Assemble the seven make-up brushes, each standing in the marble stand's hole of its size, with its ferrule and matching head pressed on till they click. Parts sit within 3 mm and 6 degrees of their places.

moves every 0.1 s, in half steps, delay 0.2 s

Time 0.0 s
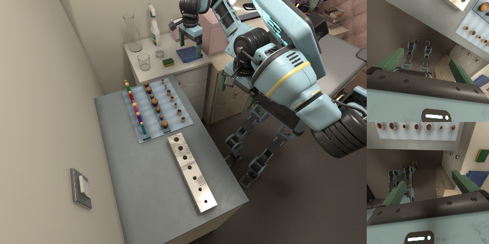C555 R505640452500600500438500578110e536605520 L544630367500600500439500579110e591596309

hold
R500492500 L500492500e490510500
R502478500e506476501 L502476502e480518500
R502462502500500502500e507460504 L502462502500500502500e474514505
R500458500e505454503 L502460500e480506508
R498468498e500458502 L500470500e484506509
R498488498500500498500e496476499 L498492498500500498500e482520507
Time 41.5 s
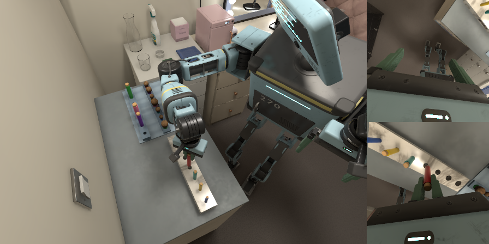C555 R505673327500600500408500540016e485632401 L590621301500600500428500569110e655592268

hold
R498506502
R496514504e500498504
R496520502
R498524500
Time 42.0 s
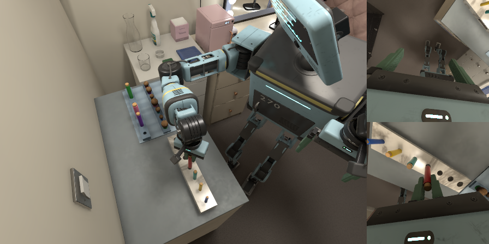C555 R506673326500600500408500540016e485632400 L590621301500600500428500569110e655592268

R500534500
R500536502
R500532502
R500524502
R500512502
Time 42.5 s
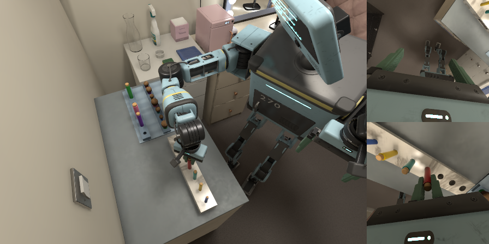C555 R505681327500600499408501540016e485635402 L590621301500600500428500569110e655592268

hold
hold
R500502502502500500518
hold
hold
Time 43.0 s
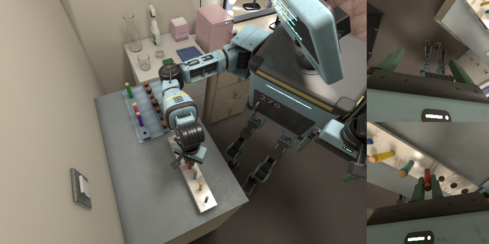C555 R505684327500600499408501539016e485637402 L590621301500600500428500569110e655592268

hold
hold
hold
R500480498
R500460498
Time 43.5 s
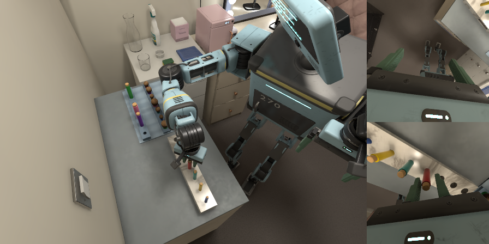C555 R505684327500600500408500539034e485637402 L590621301500600500428500569110e655592268

R500444500
R496440504
R480450520
R458464540
R440480558e482486563
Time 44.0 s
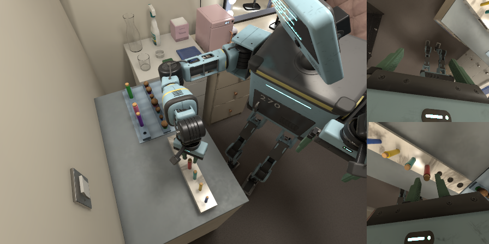C555 R505673327500600500408500539034e485632401 L590621301500600500428500569110e655592268

R427490569e480490578
R422498575e484498581
R424500575e490502581
R422498573e494498576
R422500575
